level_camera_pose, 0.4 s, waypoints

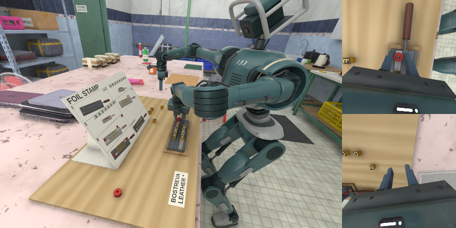R -50 361 1033, 0 100 0, -7 0 100, 32. L 72 426 740, 11 92 38, 95 1 -31, 31. Base. Camera 480, 3 48 88, 100 -6 0
R487590508500600500493500600032 L518606435511592538595501469031 B500500500

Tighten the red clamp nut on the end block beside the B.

L518606435500600503595501469031
